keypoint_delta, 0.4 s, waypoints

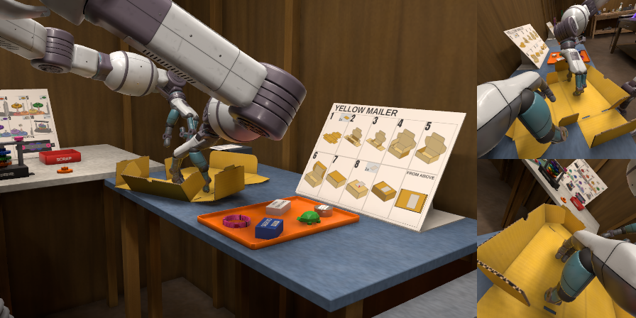R -141 339 1377, 7 99 14, -83 -2 55, 80, tips 21 6 153, 29 107 154, 6 107 154. L -207 243 1569, -22 91 -34, -83 1 55, 46, tips 21 -13 152, 21 -103 153, 8 -54 92. Base. Camera 362, 0 19 98, 100 0 0

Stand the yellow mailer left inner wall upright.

R502517499495499502503500497t501502500i501501500m500500500 L476500482518508510501508521t502492486i502509485m500501500 B500500500
